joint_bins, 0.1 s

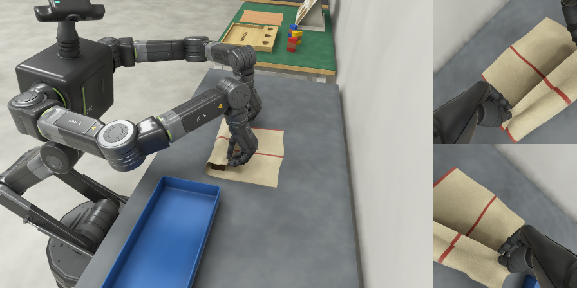R joints 101 19 -76 65 77 -96 45, 604 -104 53, -43 0 -90, 90 -2 -43, 0, tips 15 37 125, 22 52 126, 4 51 126, -12 47 122, -28 49 109. L joints 100 24 -76 72 78 -96 46, 585 115 44, -43 1 -90, -90 2 43, 0, tips 15 -38 125, 22 -52 126, 4 -51 126, -13 -48 122, -28 -48 109. Torso joints 191. Base. Camera 723 -878 690, -17 78 -60, 97 24 3

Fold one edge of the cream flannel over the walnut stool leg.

128 127 128 127 128 128 127 0 128 127 129 128 129 129 128 129 128 128 129 128 128 129 128 128 128 128 127 128 128 128 0 128 129 128 128 127 128 128 127 128 128 127 128 128 127 128 128 128 128 128
